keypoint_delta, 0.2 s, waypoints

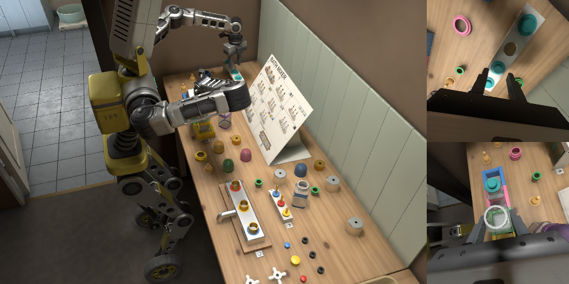R -90 946 1251, -16 80 58, 96 0 27, 49. L 85 945 1550, 0 100 0, 82 0 57, 40. Base. Camera 1076, -2 69 72, 100 3 0

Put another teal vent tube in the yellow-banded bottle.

R500506500506500502494500498 L500500500 B500500500
